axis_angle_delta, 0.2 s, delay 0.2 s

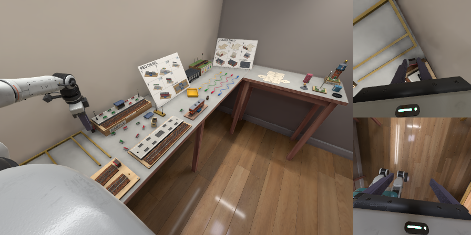R 345 -274 376, 0 0 -100, 0 -100 0, 128. L 305 755 50, 4 11 -99, 37 92 12, 35. Base. Head 37 39. Camera 138 52 553, 62 47 -63, 60 -80 0

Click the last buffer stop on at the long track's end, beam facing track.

right position: 0.0 0.0 0.0
left position: 0.1 0.4 -2.3; rotation: -0.02 -0.25 0.97 0.2
base: 0.0 0.0 0.0
head: -0.1 0.0
